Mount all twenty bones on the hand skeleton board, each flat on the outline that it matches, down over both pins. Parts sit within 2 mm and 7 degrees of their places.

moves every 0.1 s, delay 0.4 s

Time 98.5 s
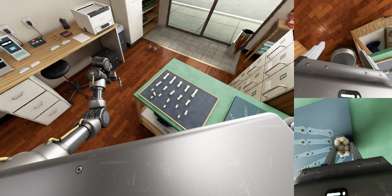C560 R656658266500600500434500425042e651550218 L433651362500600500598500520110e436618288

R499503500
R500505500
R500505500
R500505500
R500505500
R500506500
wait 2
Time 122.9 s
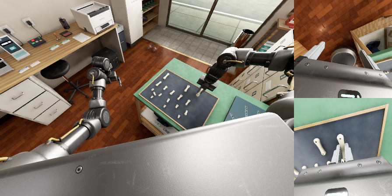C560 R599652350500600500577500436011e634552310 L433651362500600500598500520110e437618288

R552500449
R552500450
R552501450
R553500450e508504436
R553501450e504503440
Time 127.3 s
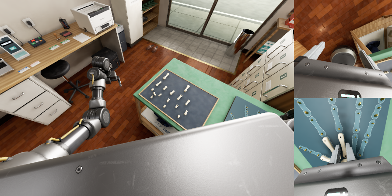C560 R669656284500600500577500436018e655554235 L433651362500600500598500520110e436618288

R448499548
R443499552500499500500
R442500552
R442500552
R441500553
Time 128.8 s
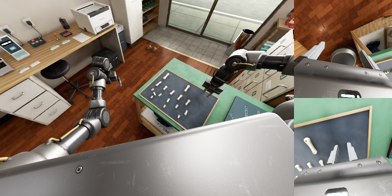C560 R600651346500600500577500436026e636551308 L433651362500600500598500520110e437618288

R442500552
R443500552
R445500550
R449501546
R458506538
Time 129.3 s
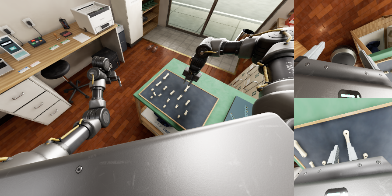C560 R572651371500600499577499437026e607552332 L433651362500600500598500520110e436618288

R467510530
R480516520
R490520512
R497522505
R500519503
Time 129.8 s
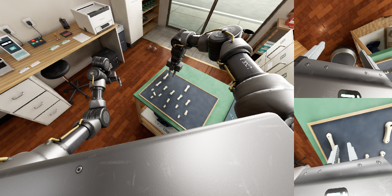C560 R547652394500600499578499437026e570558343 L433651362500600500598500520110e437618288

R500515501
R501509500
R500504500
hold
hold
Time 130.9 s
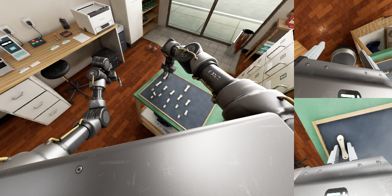C560 R541663400500600500578500437026e548572340 L433651362500600500598500520110e436618288

hold
R500497500
R500493500
R502487499
R504481496
R510476491
R518475483500501500500
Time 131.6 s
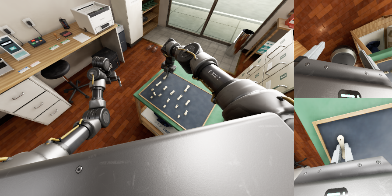C560 R541663400500600500578500437011e548572340 L433651362500600500598500520110e436618288

R530480472e578472498
R540487462500502501500e584479491
R548495454499503501500e582486483
R553498450499503501500e580494476
R555500447499503500500e575497470
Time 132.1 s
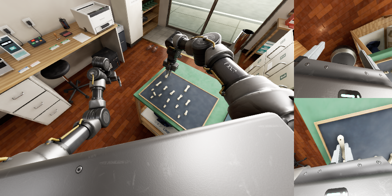C560 R545655397501600500577500437011e564562343 L433651362500600500598500520110e437618288

R556500446499503500500e570496465
R556501446499503500500
R556501446499503500500
R556501447499503500500
R555500448499503500500
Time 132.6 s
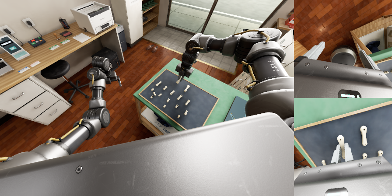C560 R567651376500600501575501434011e602555334 L433651362500600500598500520110e436618288

R555501448499503500500
R554500448499503500500
R555500448499503500500
R555500448500503500500
R555500447500503500500
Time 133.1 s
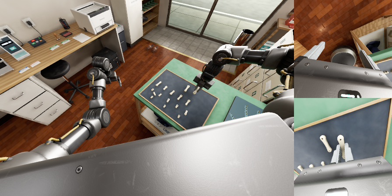C560 R593651351500600501572500430011e631554313 L433651362500600500598500520110e436618288

R554500448500503500500
R555500449499503500500
R555500449499503500500e512497433
R555500448500503500500e508498434
R554500448500503500500e503499435
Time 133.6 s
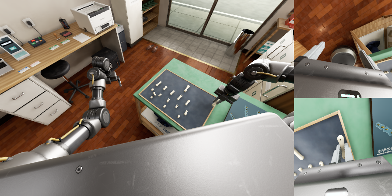C560 R620651326500600500568500427011e650553282 L433651362500600500598500520110e436618288

R554501448500503500500
R554504449500503500500
R552506451500503499500
R546508457500503499500e497498470
R537509466e497501480
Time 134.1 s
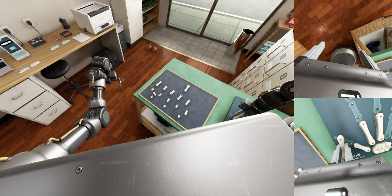C560 R646651301500600500564500423011e656551250 L433651362500600500598500520110e436618288

R527510475
R516507485500501499500
R507505493
hold
R500501500
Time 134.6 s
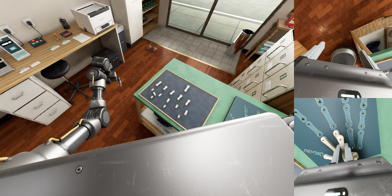C560 R670655280500600500561500421011e654550232 L433651362500600500598500520110e436618288

hold
hold
R500501501
R500503501
R500505501
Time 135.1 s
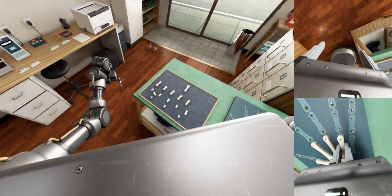C560 R674657276500600500560500420011e654550231 L433651362500600500598500520110e436618288

R499506500
R499506500
R500505500500499500500
R500505500
R500505500
R500504500
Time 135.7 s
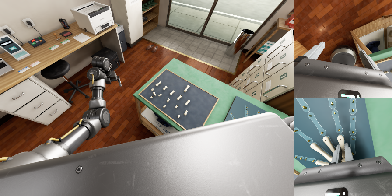C560 R674659276500600500560500420011e654551232 L433651362500600500598500520110e436618288

R500502500
hold
hold
R500501500500500500510
R500501500500500500508
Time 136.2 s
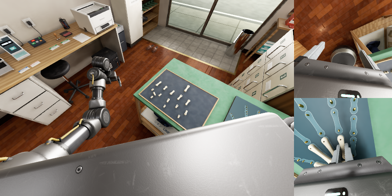C560 R674661276500600500561500421011e655552233 L433651362500600500598500520110e436618288

hold
hold
R500497500
R499493500
R499488500
R499483500
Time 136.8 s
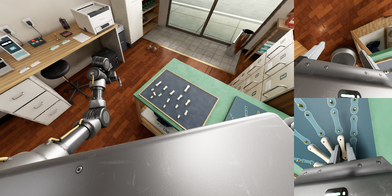C560 R674662276500600500561500421019e655552234 L433651362500600500598500520110e436618288

R496481503e499494493
R490480509e500496495
R480484519500499500500
R469491529500498500500
R458496539500496501508
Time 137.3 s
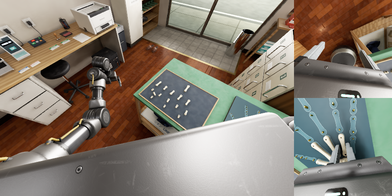C560 R673656276500600500561500421019e654549231 L433651362500600500598500520110e436618288

R450499547500496501500
R445500552500496500500e503508546
R441500554500496500500
R440499554500495500500
R441500554500495500500
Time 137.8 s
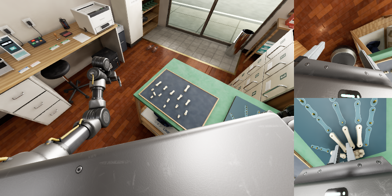C560 R658651291500600500564500423025e655549240 L433651362500600500598500520110e436618288

R441500554500495500500
R441500555500496501500
R441499554500496501500
R441499554500496500500e469502573
R441500554500495500500e463500571
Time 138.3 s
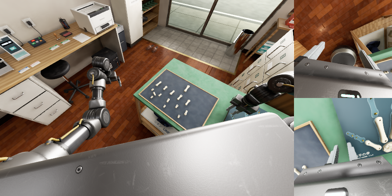C560 R633651314501600500569500428027e655552263 L433651362500600500598500520110e436618288

R441500555500495500500
R443500553500495500500
R444500551500496500500
R451503544501496500500
R460507536501497500500
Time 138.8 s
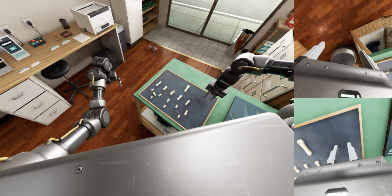C560 R604651340500600500574500433027e642553298 L433651362500600500598500520110e436618288

R472513525
R484519515
R493521508
R498521503
R499516501e495506502
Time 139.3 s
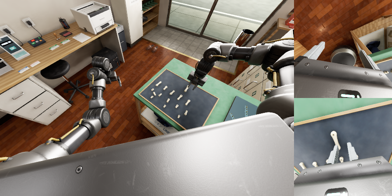C560 R580654363500600500578499438027e618556325 L433651362500600500598500520110e437618288

R500512499
R500506500
R500503499500499500500
R500500500
hold
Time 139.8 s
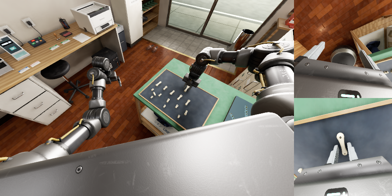C560 R578663365500600500578500438027e613561327 L433652362500600500598500520110e436618288

hold
R500499500500500500472
hold
hold
hold
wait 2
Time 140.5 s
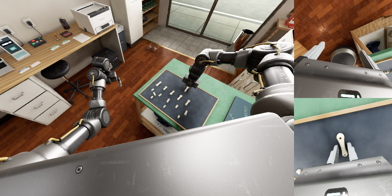C560 R578664365500600500579500438027e613562328 L433652362500600500598500520110e436618288

R500498499
R500493499
R501486499500501500500
R503480497500503500500
R508477492500509500500
R516476484500517500500
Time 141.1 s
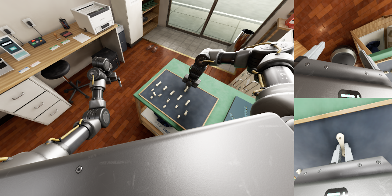C560 R578664365500600500579500438011e613562327 L433652362500600500598500520110e436618288

R526481475500526500500
R535488465500536501500
R543495458500543500500
R547499454500548500500
R548500453499549500500
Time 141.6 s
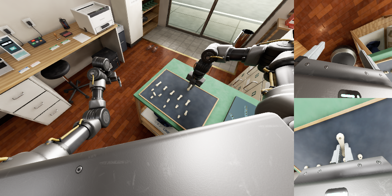C560 R582654361500600500568500427011e619557324 L433652362500600500598500520110e437618288

R548500452499550500500
R549500452499551500500
R549500452500550500500
R548499452500550500500
R548500452500550500500
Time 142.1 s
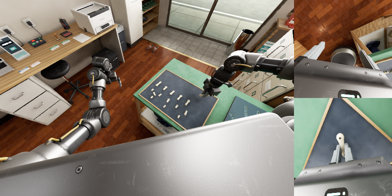C560 R603652340500600500501500400011e638556304 L433652362500600500598500520110e436618288

R549500452500551500500e516491437
R549500452500550500500e512493437 Le501503501
R549499452500550500500e508493438
R548499452500550500500e504493442
R549500452500551500500e501494445
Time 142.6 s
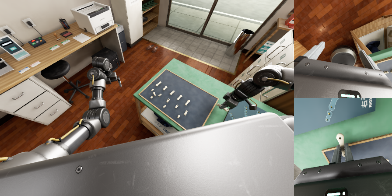C560 R626652317500600500426500433011e652553275 L433652362500600500598500520110e436618288

R548501452500550500500e498497448
R549502453500550500500
R548504453500549500500
R545506456500546499500
R540508460500541499500e495506473
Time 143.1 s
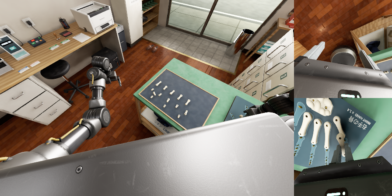C560 R650651294500600500401500511011e656548246 L433651362500600500598500520110e437618289

R532510469500533499500e496509482
R523510477500524500500e498510489
R514508486500515500500
R507505493
hold
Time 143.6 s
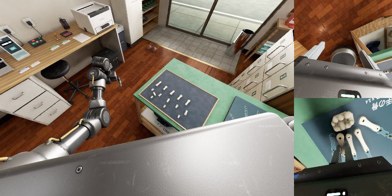C560 R672654273500600500436500577011e653549228 L433651362500600500598500520110e436618288

hold
R500500500500500500500
hold
hold
R499500500
R499502500
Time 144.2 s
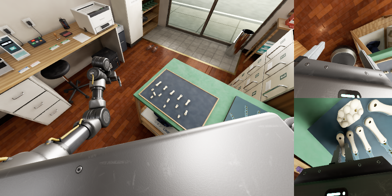C560 R677657268500600500451500587011e653551225 L433651362500600500598500520110e437618288

R499504500
R500505500
R500506500
R500506500
R500506499
R500505500
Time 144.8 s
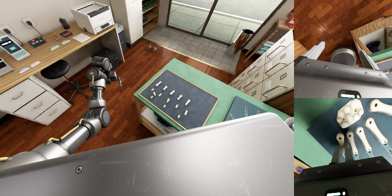C560 R677658268500600500451500587011e653552225 L433651362500600500598500520110e437618288

R500505500
hold
hold
hold
R500501500500500500510
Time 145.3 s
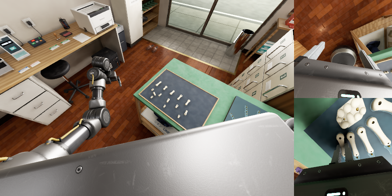C560 R677661268500600500451500587011e653553226 L433651362500600500598500520110e437618288

R500501500500500500508
hold
R500500500
R500498500
R500494500
R499488500
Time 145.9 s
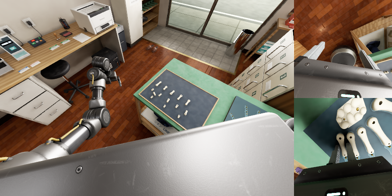C560 R677662268500600500451500587020e653554227 L433651362500600500598500520110e437618289

R499483500
R495480503500497500500
R489480507500492500500
R478484515500485500500
R466490523500477500500
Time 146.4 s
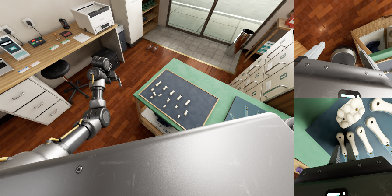C560 R677659268500600500451500587019e653553226 L433651362500600500598500520110e436618288

R455495532500469500508
R445498539500461500500e506500528
R439500542500457500500e507504537
R436500544500455500500e507507547
R435500544500455500500
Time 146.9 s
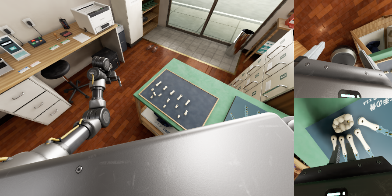C560 R667651275500600500432500574019e653548226 L433651362500600500598500520110e436618289

R436500544500455501500
R436500544499455501500
R436500545499455500500
R436500545500456500500
R435499545500455500500
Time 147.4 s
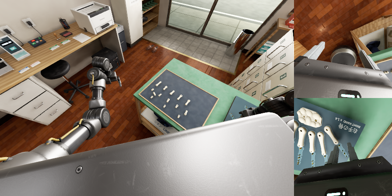C560 R638651296501600500401501510027e656549244 L433651362500600500598500520110e436618288

R436499544500455500500
R435499545500455501500e464506576
R435500545500455501500e456503574
R436500544500456500500
R435500544500455500500
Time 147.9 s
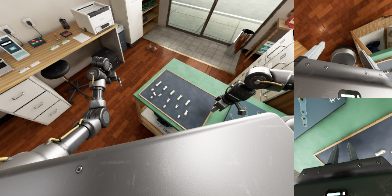C560 R607651317500600500421500439027e650554280 L433651362500600500598500520110e436618288

R436499544500455500500
R436499544501455500500
R435499545501455500500e437498545
R437500543501456500500e435496539
R440500542500457500500e435495533
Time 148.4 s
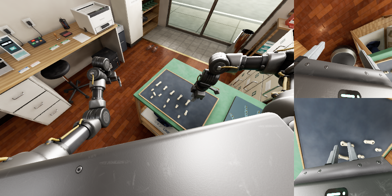C560 R576652338500600499484499401027e629556315 L433651362500600500598500520110e437618288

R447503536500462501500e443498524
R457508530500469501500
R470512521501479500500
R483519512501487500500
R492521506501494500500
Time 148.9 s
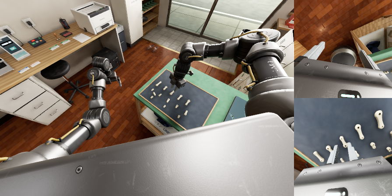C560 R546651359500600499554499416027e598555336 L433651362500600500598500520110e437618288

R498521502
R500517500
R500512499
R500506500
hold
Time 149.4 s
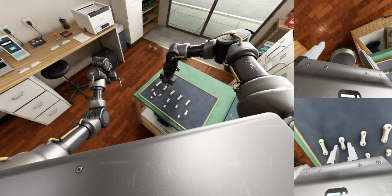C560 R535660367500600500575500434027e581560341 L433651362500600500598500520110e437618288

hold
hold
R500500500500500500472
hold
hold
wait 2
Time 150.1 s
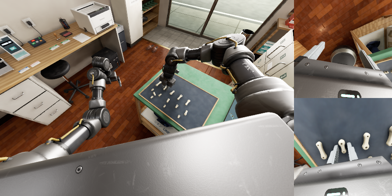C560 R535663367500600500575500434027e580563341 L433651362500600500598500520110e437618288

hold
R500497499
R500493499
R501486499
R504480498500502500500
R512476493500507500500
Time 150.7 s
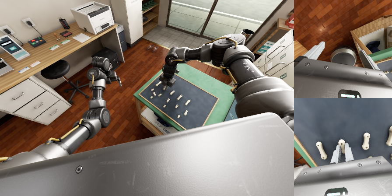C560 R535664367500600500575500434013e580563341 L433651362500600500598500520110e437618288

R523477486500514500500
R536482478500521500500
R549488471499529500500e553493481
R559495464499535500500e563496472
R564498461499538500500e564499466
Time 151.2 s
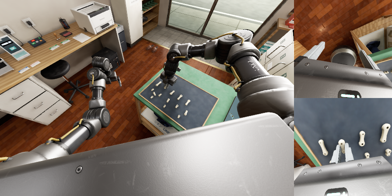C560 R538655365500600500571500430013e587557340 L433651362500600500598500520110e437618288

R567500459500540500500e566500458
R567500459500541500500
R568500458499541500500
R568500458499540500500
R567500459499540500500
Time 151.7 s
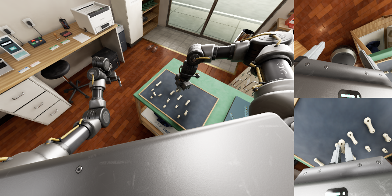C560 R560651352500600500532500405013e610556330 L433651362500600500598500520110e436618288

R567500459500540500500
R567500459500541500500
R567500459500541500500
R567502459500540500500
R567504459500539499500
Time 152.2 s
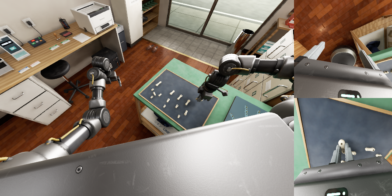C560 R592651332500600500466500406013e638555304 L433651362500600500598500520110e436618288

R563506461499537499500
R555508466500533500500e507496451 Le500500499
R544509473500527500500
R532510481500520500500
R520508488500512499500
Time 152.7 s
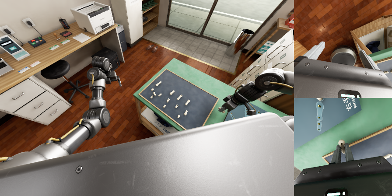C560 R625652312500600500414500449013e654552269 L433651362500600500598500520110e436618289

R509505495
R502502498
R500501500500500500500
hold
R500500500
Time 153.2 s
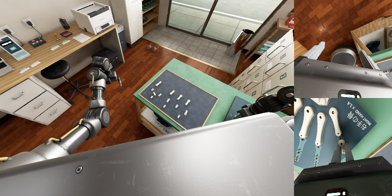C560 R645656300500600500401500488013e656550253 L433651362500600500598500520110e436618289

hold
hold
R500502499
R500504499
R500506500
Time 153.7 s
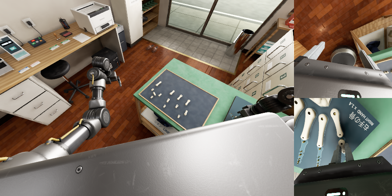C560 R646657300500600500401500489013e656550253 L433651362500600500598500520110e436618288

R499506501
R499506500
R500506499
R500505500
R500505500
hold
